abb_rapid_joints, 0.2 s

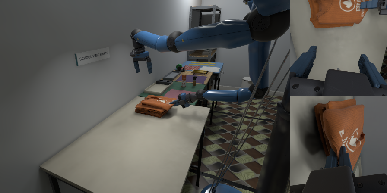R joints 5 -18 101 11 -19 -102, 509 -237 79, 89 -1 -45, 45 -1 89, 8. L joints -26 73 28 8 -104 -75, 662 -105 346, -11 -10 -99, -97 22 9, 94. Torso joints 772. Base. Camera 166 894 619, 41 -83 -37, -90 -43 -3
T_ROB_R: MoveAbsJ [4.7,-18.4,100.5,10.6,-19.4,-101.8], vmax, fine, tool0;
T_ROB_R: g_MoveTo 8.4;
T_ROB_L: MoveAbsJ [-26.2,72.7,28.1,8.1,-103.9,-74.6], vmax, fine, tool0;
T_ROB_L: g_MoveTo 93.7;
Set_torso [772.3];
Set_base [0.0,0.0,0.0];

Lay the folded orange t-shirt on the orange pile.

T_ROB_R: MoveAbsJ [4.6,-18.8,100.6,10.6,-19.1,-101.7], vmax, fine, tool0;
T_ROB_R: g_MoveTo 5.4;
Set_base [-0.1,0.0,0.0];
